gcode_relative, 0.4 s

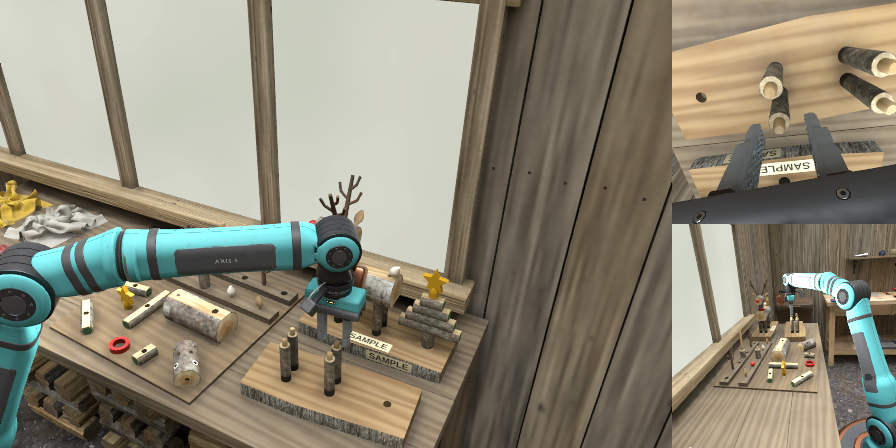R 574 -606 156, 0 1 -100, -21 98 1, 38. Base. Camera -161 -1076 930, 73 47 -50, 55 -84 1

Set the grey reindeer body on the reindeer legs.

G91 G1 X-17.4 Y64.6 Z14.6 A2.7 B-2.4 C15.0 S78.4
